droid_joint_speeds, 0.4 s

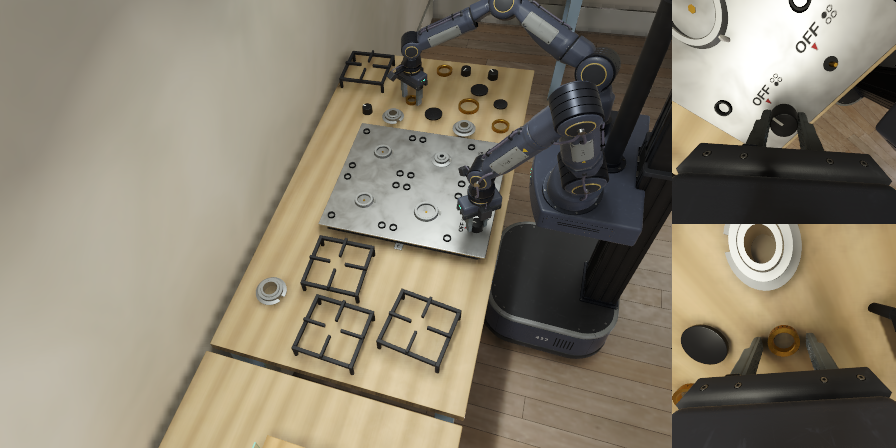R joints 10 64 18 57 -41 66 -45, 635 -222 839, 0 0 -100, 88 -48 0, 60. L joints 18 12 -3 133 -35 33 -44, 294 312 886, -1 0 -100, -80 -60 0, 35. Torso joints 519. Base. Camera 201 1274 2180, 30 -53 -80, -93 -35 -12

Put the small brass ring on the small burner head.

[0.00, 0.02, 0.00, -0.01, 0.00, -0.01, 0.00, 0.46, 0.00, 0.13, -0.06, 0.01, -0.11, -0.14, 0.09, 0.82, -0.001, 0.000, 0.000, 0.000]
